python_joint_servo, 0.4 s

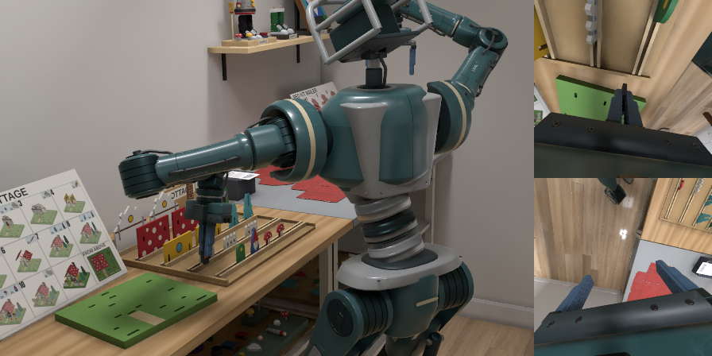R joints 149 59 -112 97 -57 115 -105, 361 -328 1257, 0 0 -100, 58 82 0, 110. L joints 58 77 -78 135 -108 96 -4, 267 329 886, -14 21 -97, -89 -46 3, 5. Torso joints 405. Base. Camera -1243 1032 1510, 83 -49 -26, -51 -86 -3
right.servo_j([2.600, 1.034, -1.952, 1.700, -0.993, 2.016, -1.830])
right.gripper.move(0.110)
left.servo_j([1.013, 1.351, -1.359, 2.360, -1.881, 1.680, -0.074])
left.gripper.move(0.005)
torso.move(0.405)
base.move(0.000, 0.000, 0.000)

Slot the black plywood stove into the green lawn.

left.servo_j([0.992, 1.625, -1.326, 2.220, -1.811, 1.558, -0.518])
left.gripper.move(0.000)
